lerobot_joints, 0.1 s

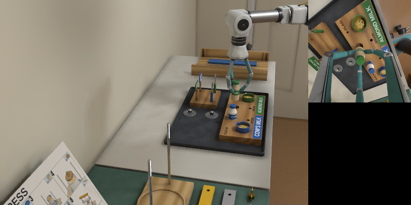R joints 94 68 -90 101 -90 90 87, 494 -332 121, 0 0 -100, -58 82 0, 29, tips 0 -20 198, 18 11 199, -18 11 199. Torso joints 323. Base. Camera 229 1259 836, 34 -83 -44, -93 -36 -3
{"j1.pos": 93.5, "j2.pos": 68.3, "j3.pos": -89.7, "j4.pos": 101.0, "j5.pos": -90.1, "j6.pos": 90.4, "j7.pos": 87.5, "grip.pos": 16, "thumb_x.pos": 0.0, "thumb_y.pos": -20.2, "thumb_z.pos": 198.4, "index_x.pos": 18.3, "index_y.pos": 10.9, "index_z.pos": 199.4, "middle_x.pos": -17.5, "middle_y.pos": 11.0, "middle_z.pos": 198.8, "t1.pos": 323.4, "forward.pos": 0.0, "left.pos": 0.0, "turn_left.pos": 0.0}

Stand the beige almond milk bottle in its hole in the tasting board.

{"j1.pos": 91.0, "j2.pos": 68.8, "j3.pos": -90.5, "j4.pos": 100.9, "j5.pos": -91.6, "j6.pos": 87.5, "j7.pos": 86.9, "grip.pos": 8, "thumb_x.pos": 0.0, "thumb_y.pos": -5.7, "thumb_z.pos": 193.8, "index_x.pos": -3.8, "index_y.pos": -3.0, "index_z.pos": 191.2, "middle_x.pos": 1.9, "middle_y.pos": -0.2, "middle_z.pos": 191.0, "t1.pos": 323.4, "forward.pos": 0.0, "left.pos": -0.2, "turn_left.pos": 0.0}
